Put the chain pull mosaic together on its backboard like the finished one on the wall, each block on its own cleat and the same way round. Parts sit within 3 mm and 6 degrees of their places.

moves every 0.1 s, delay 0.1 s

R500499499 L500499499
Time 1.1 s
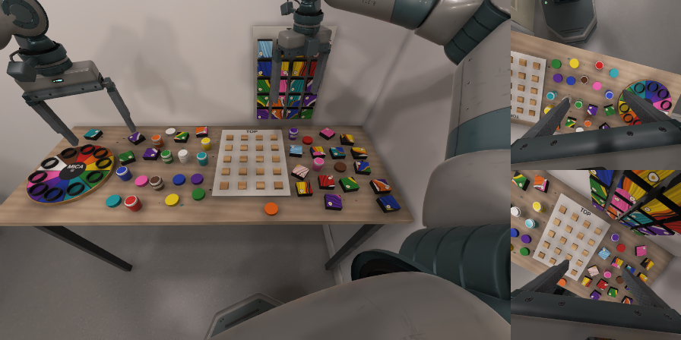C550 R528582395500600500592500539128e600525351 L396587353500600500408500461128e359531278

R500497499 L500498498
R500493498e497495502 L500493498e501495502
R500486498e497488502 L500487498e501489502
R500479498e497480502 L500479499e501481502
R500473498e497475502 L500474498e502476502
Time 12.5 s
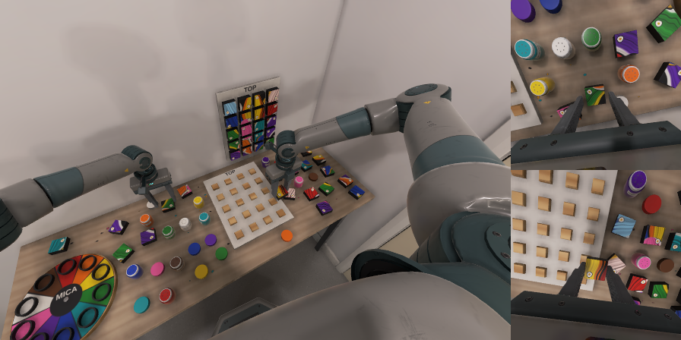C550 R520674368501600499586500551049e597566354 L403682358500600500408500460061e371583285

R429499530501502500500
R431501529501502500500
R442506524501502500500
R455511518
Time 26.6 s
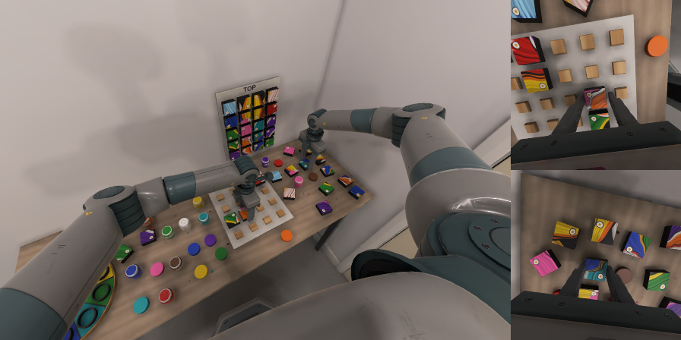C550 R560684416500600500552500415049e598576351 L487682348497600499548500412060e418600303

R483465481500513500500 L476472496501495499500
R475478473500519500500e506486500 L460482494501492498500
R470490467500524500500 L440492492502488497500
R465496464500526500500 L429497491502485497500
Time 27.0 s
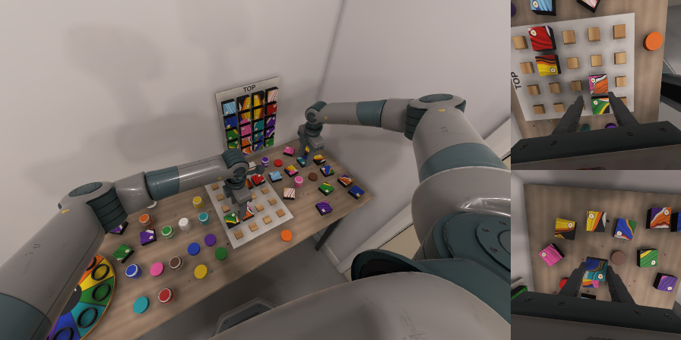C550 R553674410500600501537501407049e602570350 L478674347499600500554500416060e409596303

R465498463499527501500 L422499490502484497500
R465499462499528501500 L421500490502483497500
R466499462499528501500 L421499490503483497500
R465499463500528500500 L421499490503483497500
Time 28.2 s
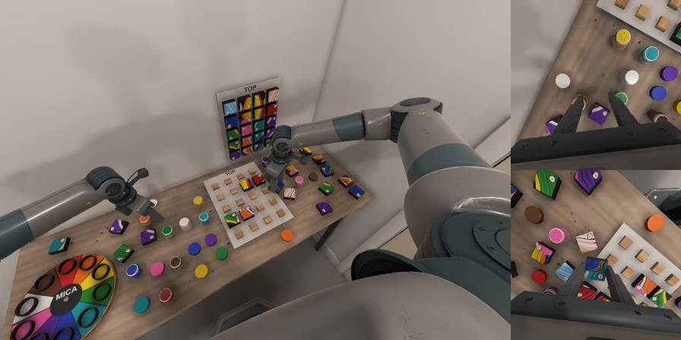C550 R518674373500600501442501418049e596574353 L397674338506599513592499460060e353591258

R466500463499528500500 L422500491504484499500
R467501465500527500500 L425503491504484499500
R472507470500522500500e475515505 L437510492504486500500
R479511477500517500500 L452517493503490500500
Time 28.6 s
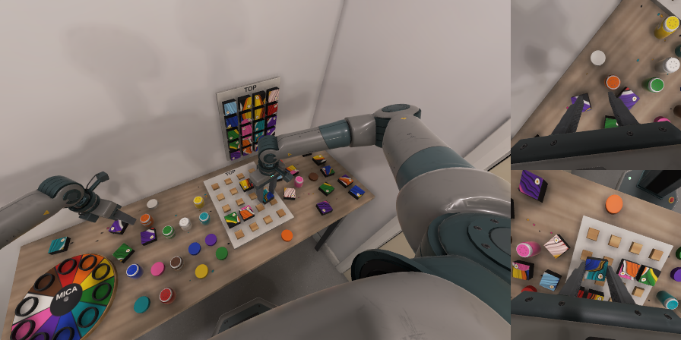C550 R507674360500600500419500441049e588579355 L371675335505598518598499479060e346588244

R488513486 L471519496502494500500
R495512493500505501500 L487516498
R499507498500502501500 L497509499
hold
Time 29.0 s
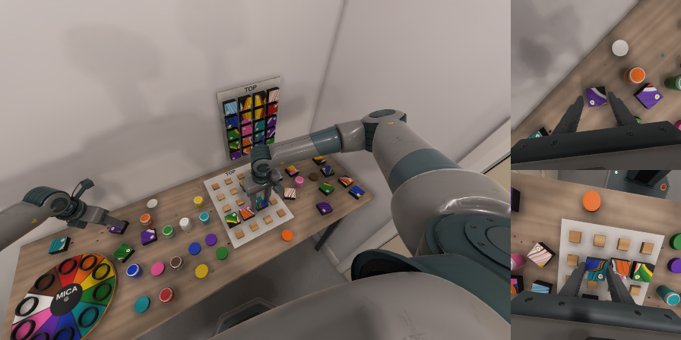C550 R502679356500600500413500451049e583584356 L361681333504598521599499486060e345590239

L501500499
hold
R501499499
hold
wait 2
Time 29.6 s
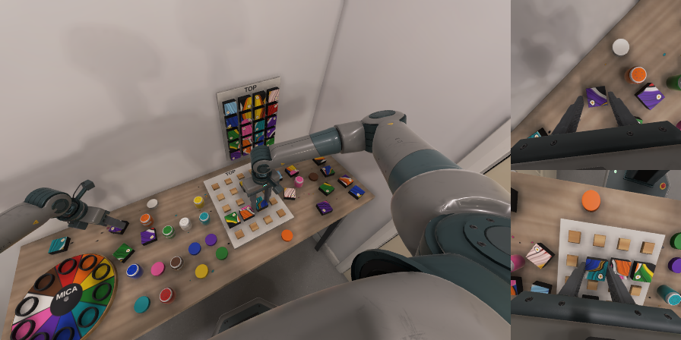C550 R502679356500600500412500452049e583584356 L361682333504598521599499486060e345590239

R502500499 L502499500
R503500500
L502499500
hold
hold
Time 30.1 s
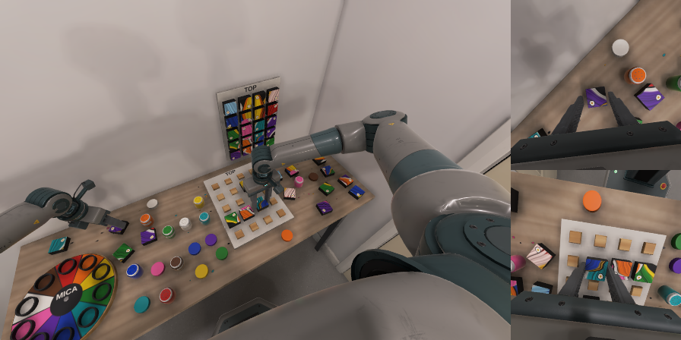C550 R503679356500600500412500452049e584584355 L361682334504598521599499486060e345590239

hold
R500505498 L502506499500500501500
R500511498 L502512499
R500515498 L502516498
R500514499 L501514499
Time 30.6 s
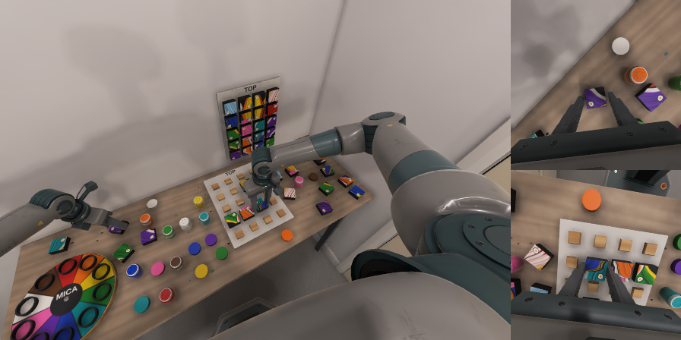C549 R503682356500600500412500452049e583585355 L361684334503598521599500486060e346591239

R500510499 L500509499
R501506499500501500510 L500505499500499500460
R501502499500501500504 L500501499500499500460
L501500499500500500460
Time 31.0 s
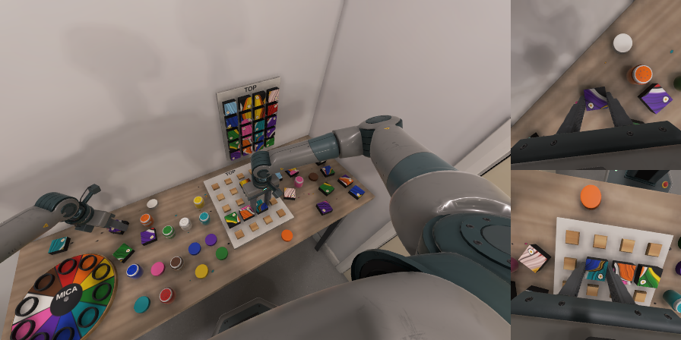C549 R503685356500600500412500452049e582587355 L361688334503598521599500486049e347593240

R501501499500500500500 L501500499500500500490
R501500499 L501498499500500500490
R501494499 L501491499500500500490
R501484499 L502481500
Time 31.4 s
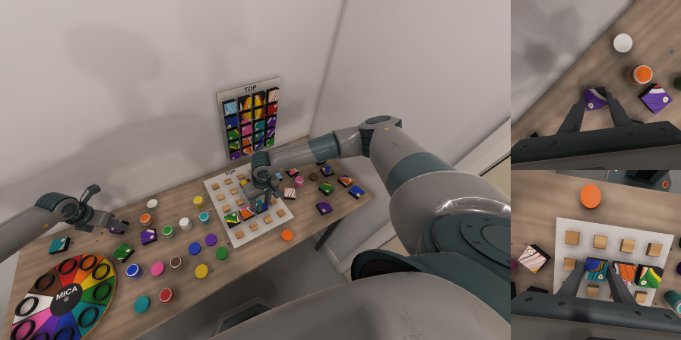C550 R503685356500600500412500452053e582588355 L361688333503598521599500486049e347593240

R504473500500499500500 L509467501500502500500
R509467501499496499504 L521459503500504500500e495483507
R523472504496489498500 L541465507500507500500
R539482506494482496500e521477499 L560479510499510500500
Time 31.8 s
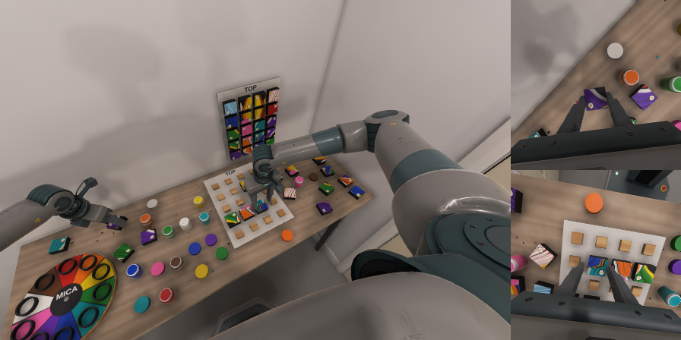C549 R505677356501600500414500450057e585584355 L365677334503598521599500484049e345589239

R557492510491475493500e527478496 L575491513499512500500
R569497512490470491500e528479494 L581496515500514500500
R576499513490467489500e526482493 L584498515500514500500
R577499513491465488500e523484493 L584499515500514500500
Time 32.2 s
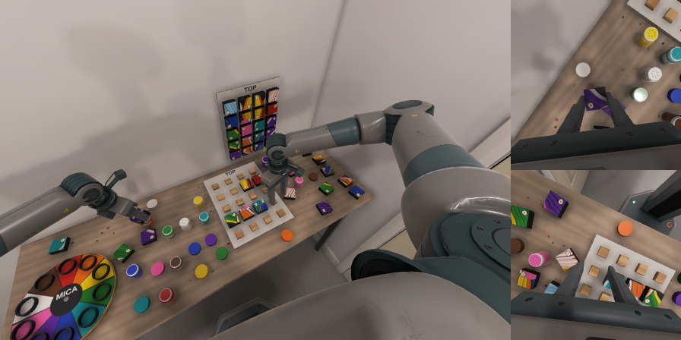C550 R524674360511599491433501426057e593576354 L390674339506598520595500469049e349590249

R577499513492465487500e521485493 L584500514500514500500
R577499513494465486500 L584500515500515499500
R577498513495465485500 L584499515500515499500
R577498513497465485500 L584499515500515499500
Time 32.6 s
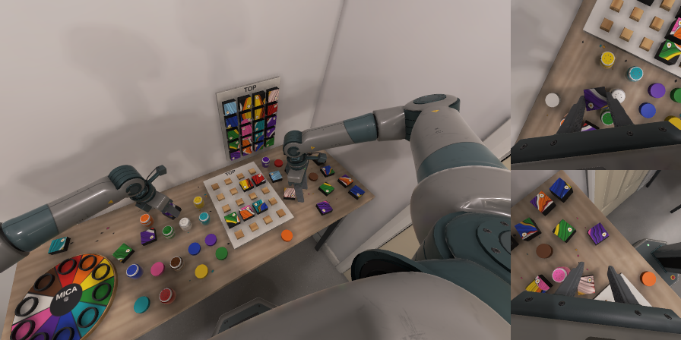C550 R550674365529595491469501405057e602570351 L419674345509598518588500453049e359595264

R576498513498465485500 L584499514500514500500
R577499512500465484500 L584499514501514500500
R577499512502465484500e529490481 L584498514501514500500
R576498512503465485500 L583499515501514500500
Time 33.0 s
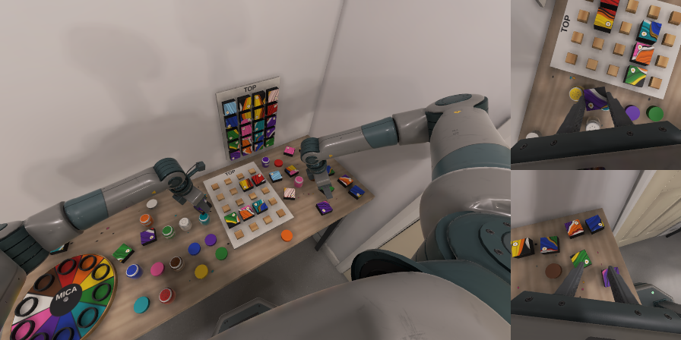C550 R577674370547588505510501401057e611567345 L448674350512598516579500439049e375600280

R574499513504466485500 L583498515501514499500
R571501512505467486500 L583499514500515499500
R560508509506472489500e533502467 L583499514500515499500
R545514506505478492500e525506473 L583499514501514500500
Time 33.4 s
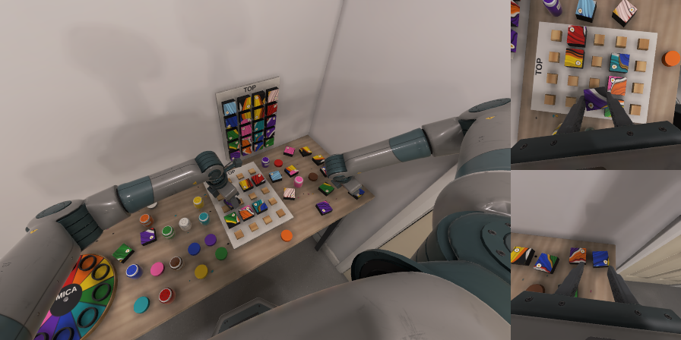C550 R602675375554579530549500413057e624564336 L477674356515598513567500426049e395601295

R527516504504487495500 L583499514501514500500
R512513502 L579501514501513500500
R503508500501498499500 L566506512501511499500
L550511508501509499500
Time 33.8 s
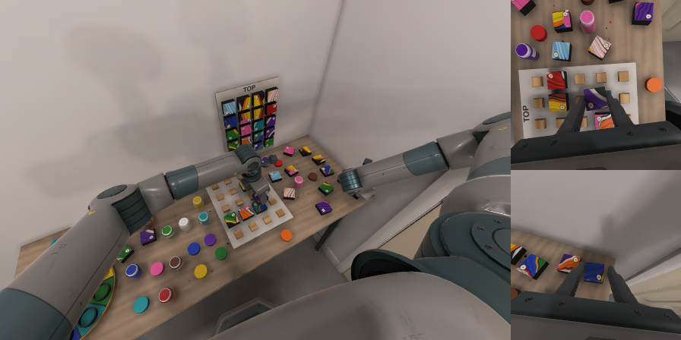C550 R611680376553574542562500422057e630566329 L505675362517598511554500416049e421600305

L529512503
L514510500
hold
R499498499 L500502499
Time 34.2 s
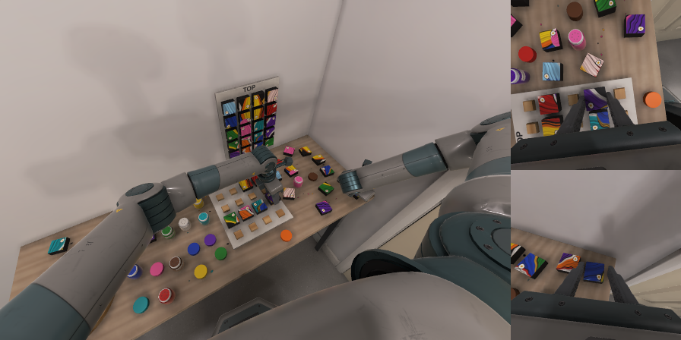C550 R611681376553574542562500422057e629567329 L515679363518598510549500413049e435601306

L499500499500500500500
hold
hold
hold
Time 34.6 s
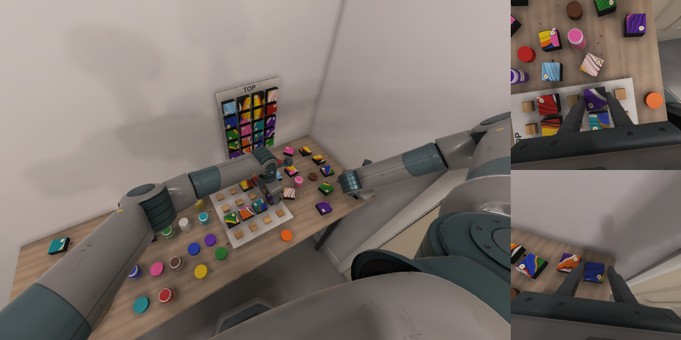C550 R611681376553574542562500422057e629567329 L515680363518598510548500413049e435601306

hold
hold
R498498499 L498499498
L497499498
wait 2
L500498499
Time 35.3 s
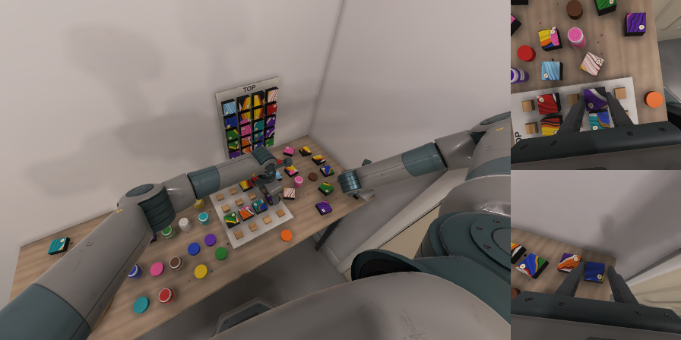C550 R611680376553574542562500422057e629567329 L515680363518598510549500413049e435601306

hold
hold
R500506498 L500504498
R499514498 L500509498500501500500
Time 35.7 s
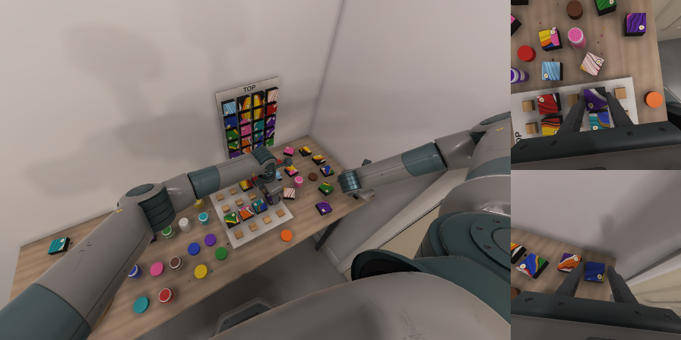C550 R611680376553574542562500422057e629567329 L515679363518598510549500413049e435601306

R499517498 L501513498
R499515499 L500513498
R499509499 L500509498
R500505499500500501460 L500505498501500500511
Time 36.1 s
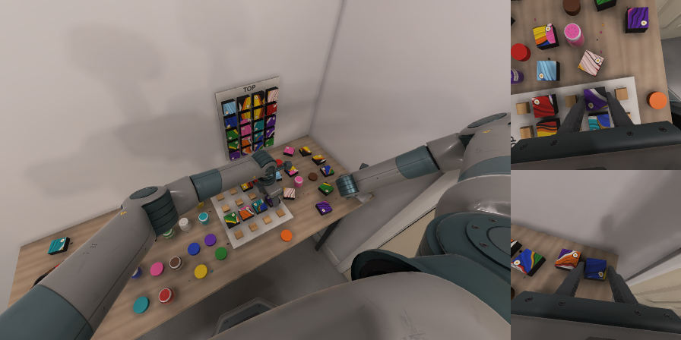C550 R611686376553574542562500422057e627570331 L515684363518598509548500412049e436603305

R500501499500500501460 L499501499
R500499499500500500490 L499500499
R499499499500500500490
R499498499500500500490 L499498499
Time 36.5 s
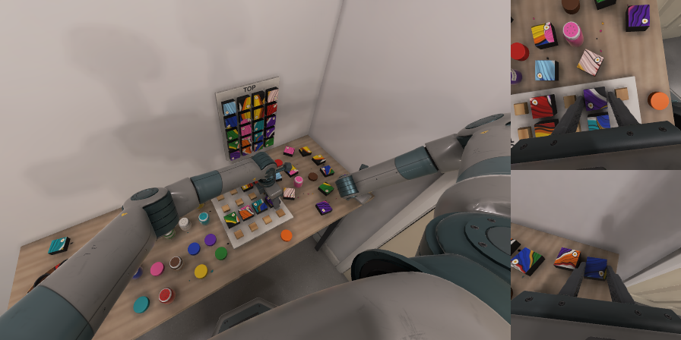C550 R611687377553574542562500422049e627571331 L515685363518598510548500412060e437603305

R499491499 L500492499
R498481499 L499483499
R494468498 L496473498500498500500
R486461497 L491467496500496500503
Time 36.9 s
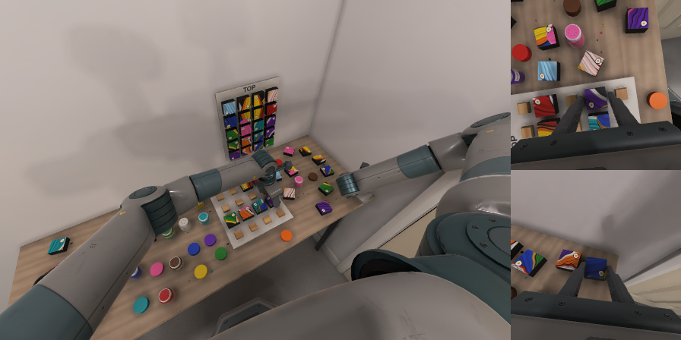C550 R611683376552574542562500422049e627569330 L515682363518598510548500412060e436602305

R471467497500501500500 L475472492500490500500
R458479497 L458482489500483500500
R447490497500502499500e467509532 L438492485500475500500
R442496497500502499500e459513536 L426497483500470500500
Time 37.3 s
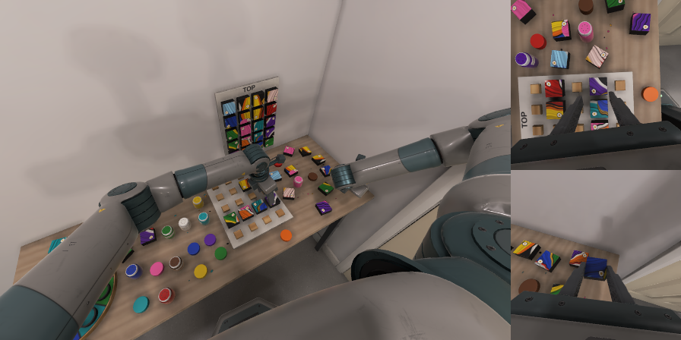C550 R600674376552575541562500421049e627566331 L505674361516598513560501420063e426599306

R439498496500502500500e455514536 L420499481499467499500
R439498495500502500500 L418499479499466500500
R440498495500502500500 L418499479499466500500
R441499495500502500500 L418499479500466500500
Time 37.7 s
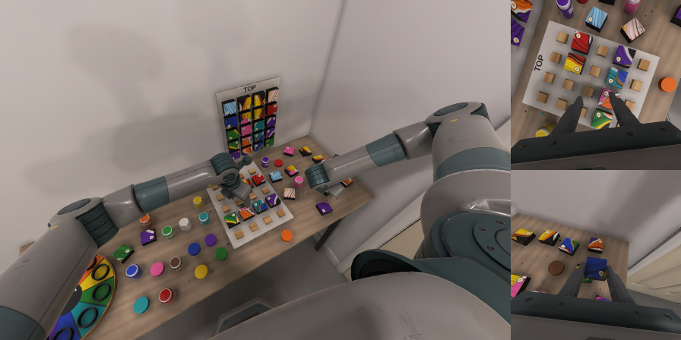C550 R580673375554574540560500420049e614571343 L479673354511598518586500449063e403603297

R440499496500502500500 L418500480500466500500
R440499495 L417499480500466500500
R439498496500502500500 L417499480500466501500
R440499496 L417499480500466501500
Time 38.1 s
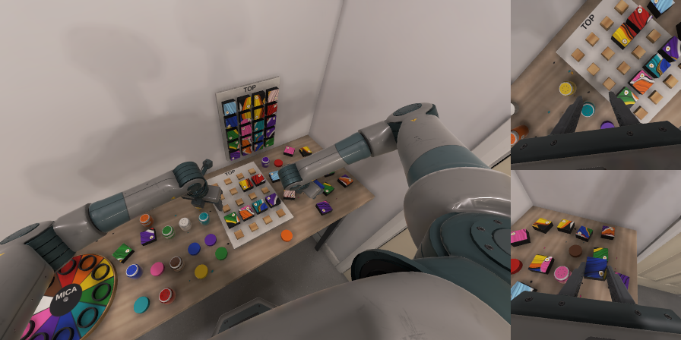C550 R560673373555574538558500418049e597577352 L450673348503598521599499488063e383606283

R440499495500502500500 L418499479499466501500
R440499495e438505517 L418499479499466500500
R440499495501502500500e434500516 L418499480500466500500
R439498496e435501512 L417500480500466500500
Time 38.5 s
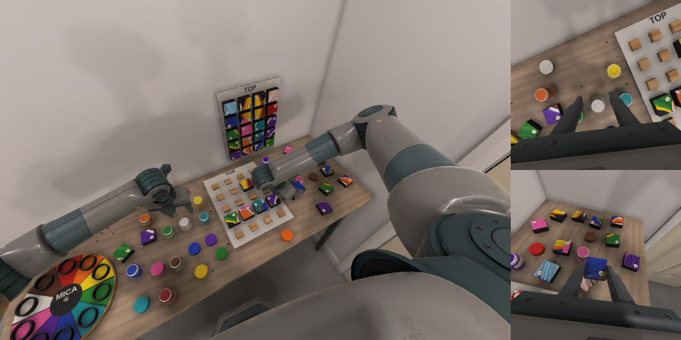C550 R539673372556574537556500417049e578582357 L422673341494598520596500528063e369606268

R439498496500502501500e435499509 L417500480500466501500
R440499496500502501500e435496506 L418499480500466501500
R440499496 L418499480500466501500
R440499496500502500500e435496499 L418498480500466501500
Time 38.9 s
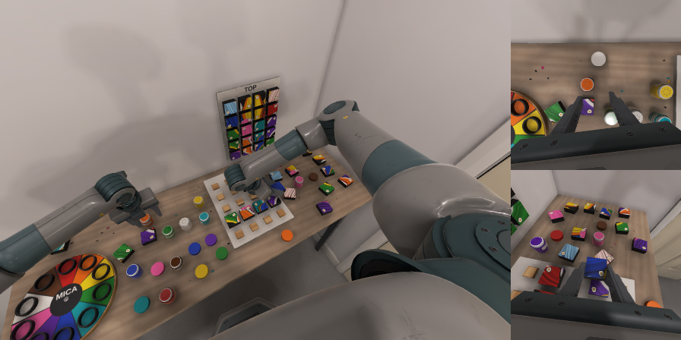C550 R518673371556574536554500416049e556581361 L394673335487598516576500564063e358604254

R441499495e435495496 L418499480500465500500
R441498496500502501500e436498492 L419499480500465500500
R441498496 L419498480500466501500
R441499496500502501500 L419498480500466501500
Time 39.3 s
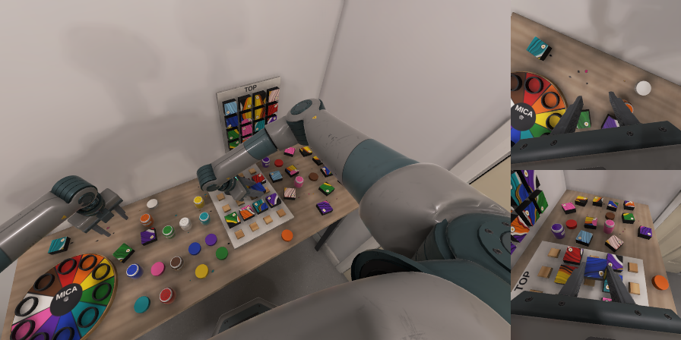C550 R498673370557574535552500414049e534580360 L365673328482598509543500590063e351600242

R441500496 L419498480500466501500
R441499497500501500500 L419499480500466501500
R441499497500501501500 L421500481500467501500
R444501496500501501500 L424502481500468501500
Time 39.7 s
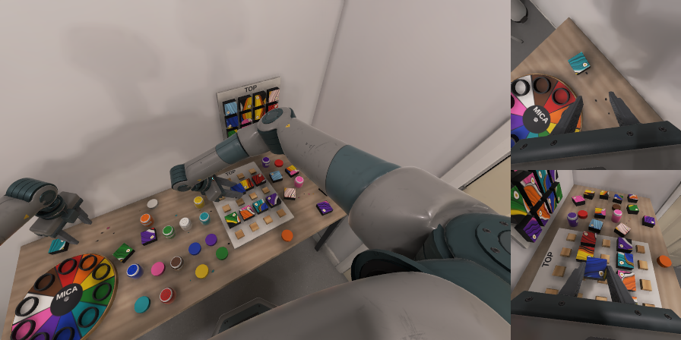C550 R477673369558574533550499413049e515582354 L337674321480598501504500600063e348597236

R454506496501501501500 L436508484500473501500
R465510497 L452515487500479501500
R480511499 L472518493500487501500
R491510500 L488515497
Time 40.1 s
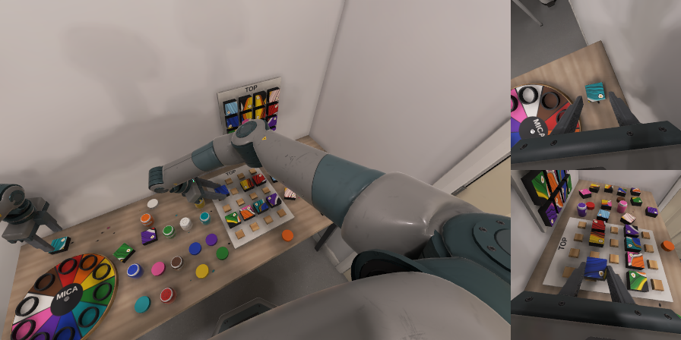C549 R461676368559574532548500413049e499585345 L316678316481598494473501596063e348596237

R499506500500500501500 L498509499
L501503499
hold
hold
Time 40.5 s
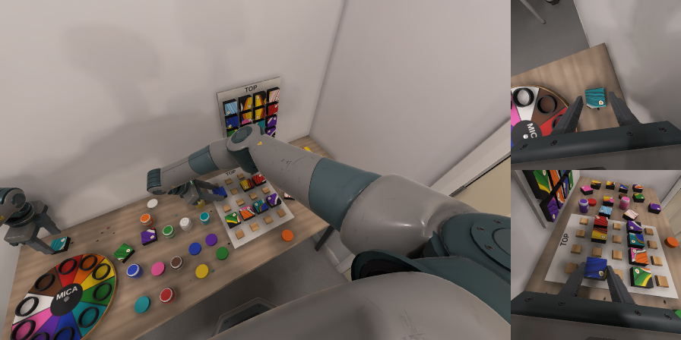C550 R459678368558575533549500413049e496587342 L313681315480598493470500595063e349597239

hold
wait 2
R503499500 L503498500
L504498501
hold
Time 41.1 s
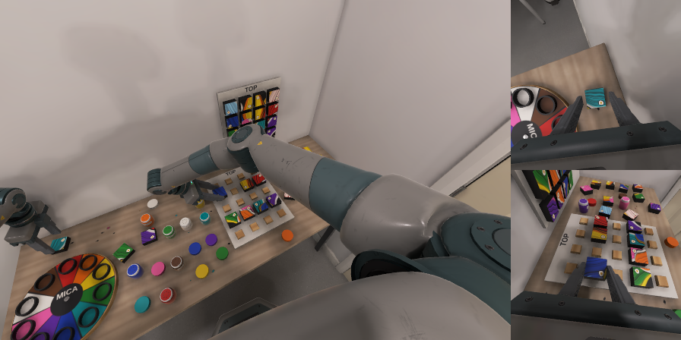C549 R460678368558575532548500413049e496587342 L314681315480598494470500595063e349597239

R502499499 L502498500
hold
hold
R501506500500500499500 L502506498
R501512500 L503513497
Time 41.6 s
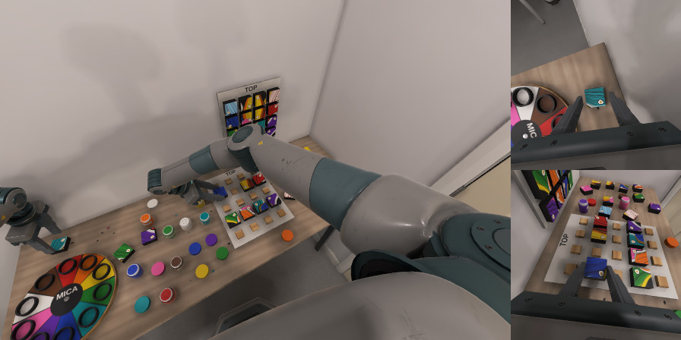C549 R460678368558575532548500413049e496587343 L314681316480598494470500595063e349597239

R500516499 L504517497
R501514499 L502515498
R501510499500500500500 L502509500
R501507499500500500511 L502504500501500500460
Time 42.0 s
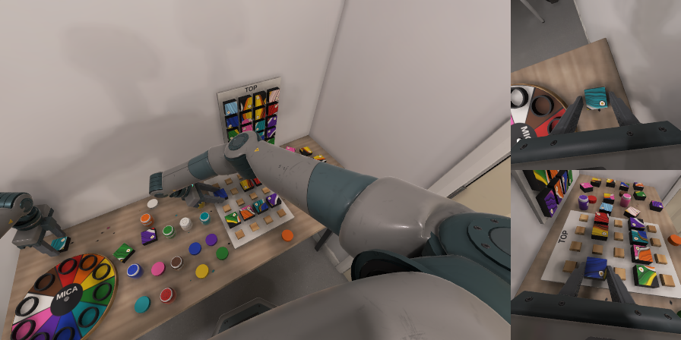C549 R460683369559574533548500412049e494590340 L314687315480598493470500595063e351599239

L502501500501500500460
L501499499500500500460
hold
hold
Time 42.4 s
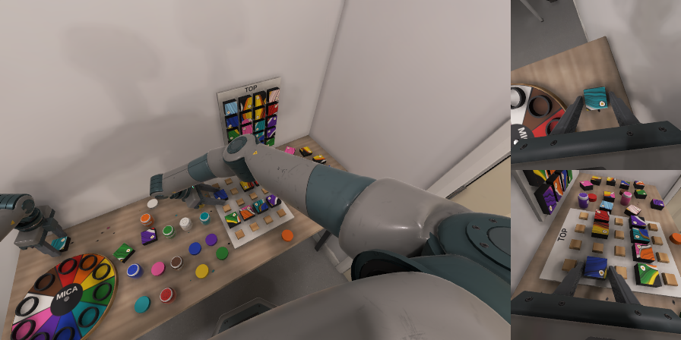C549 R460685369559574533548500412060e493592338 L314688315480598494470500595063e351600240

R502499499 L501498499500500501460
R502498499 L501497499501500501490
R502492499 L501490499501500500490
R502484499 L503480500500500500490
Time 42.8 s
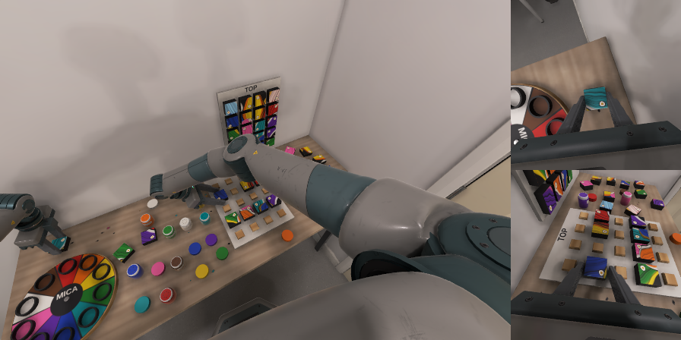C550 R460684368559574533548500412060e493592338 L314687315480598494470500595049e351600239

R504474500500501501500 L510467502500504500500
R510469500499503502503 L521459505500509500500
R526474502498509504500 L540465511500518500500e493489495
R545483504497515507500 L559478516499526500500e498496500
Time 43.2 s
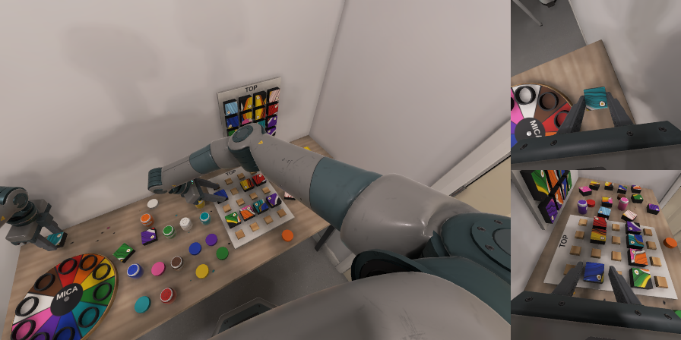C549 R462676368559575531547500412063e497587343 L319677316479598496476499597049e349597237

R564492506496521510500 L574490520499533500500e502502506
R577496508496525513500 L581496523500537500500
R583498508496528514500 L584498524500538499500
R585498507497529514500 L584499523500538499500
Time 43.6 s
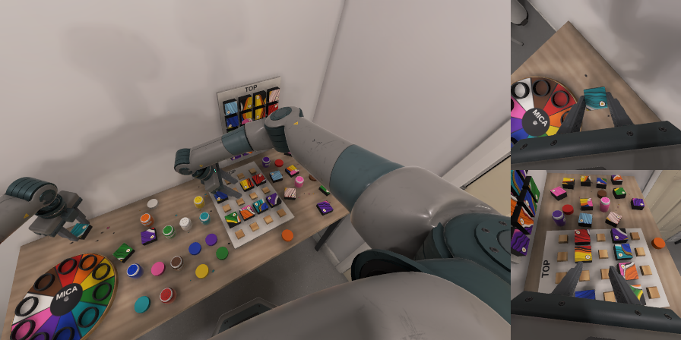C550 R483673371554583514524501403063e519582356 L343673324478598504515500599049e348596237

R585498506498529514500 L584498523500538499500
R585499506500529514500 L583499523500539500500
R585499507502529515500 L583499524500539500500
R585499508503528514500 L583499524500539500500
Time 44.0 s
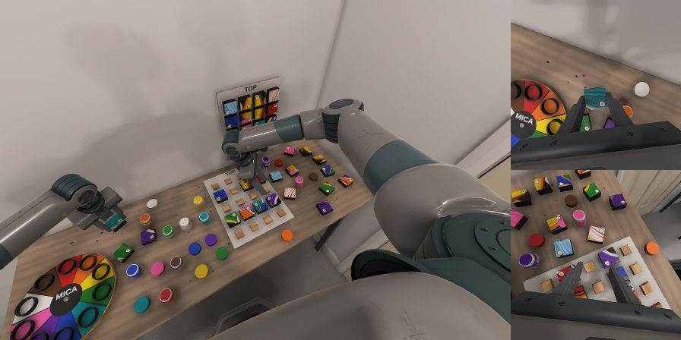C550 R511673374541591496489500401063e557580362 L371673332483598512558500581049e351599243

R585498508504528514500 L583499524500538500500e522506539
R585499507505528514500 L584499523500538499500
R585498507506528513500 L583499524500538499500
R584498507507528513500 L583499523500538499500
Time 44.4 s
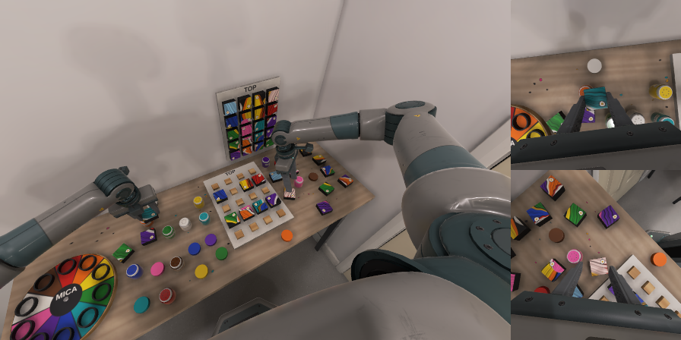C550 R540673377521597490456501410063e594576353 L399673341490598519588500547049e358602256

R582499507508528512500 L582499523500538500500
R579502507509527510500 L582499523500539500500
R567510506509523508500 L582499524500539500500
R551517504507517506500 L582499523500539499500
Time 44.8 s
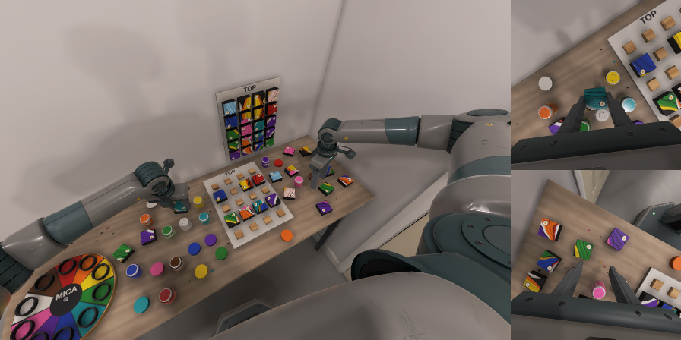C550 R568674380505600495429500429063e622570336 L428673350499598521600501502049e369604271

R530519502504510503500 L581499523500538499500
R514516501502505501500 L581499524501538499500
R504510499 L581499523501538499500
L582498523501538499500
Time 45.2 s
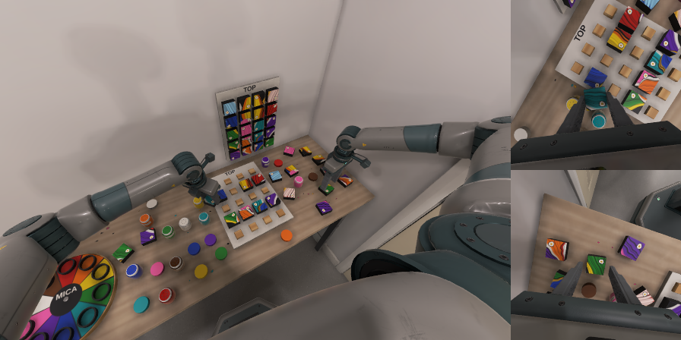C550 R578680381500600499421500439063e630569328 L456674359509598519590500457049e385603287

L581499522500538500500
L578500521501537500500
L566505518501531500500
R499498499 L550510514501524499500
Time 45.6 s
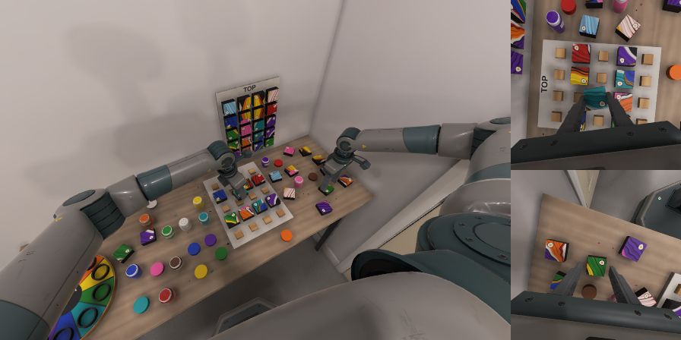C550 R579681381501600500421500439063e630570328 L484674367516598512562500422049e406599301

L529512508501514499500
L513510503
L503506500501502500500
hold
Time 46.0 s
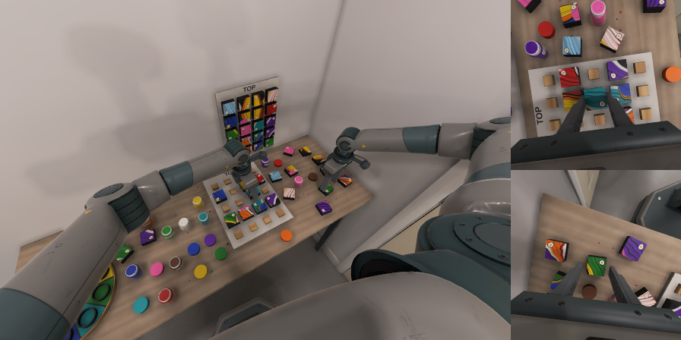C550 R578681381501600500421500439063e629570328 L494678370518598510549500413049e420599305

hold
hold
hold
hold
